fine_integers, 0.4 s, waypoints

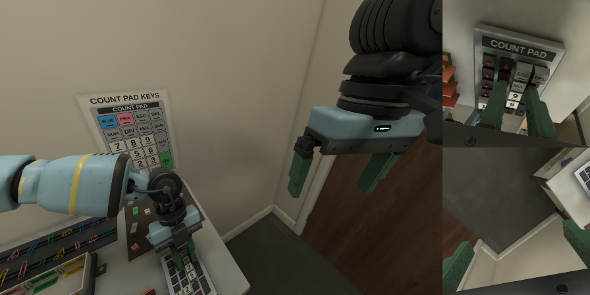R 385 -197 305, 0 0 -100, 0 100 0, 110. L 420 65 43, -33 -17 -93, 46 -89 0, 24. Base. Camera 225 -8 472, 87 -8 -49, -9 -100 0
38479,-19672,30485,3,31415,3,11000,42037,6496,4265,29150,7186,-5663,2363,0,0,0

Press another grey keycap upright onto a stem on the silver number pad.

38485,-19671,30495,6,31411,4,11000,42024,6403,5048,29169,7176,-5628,2303,-8,-16,1
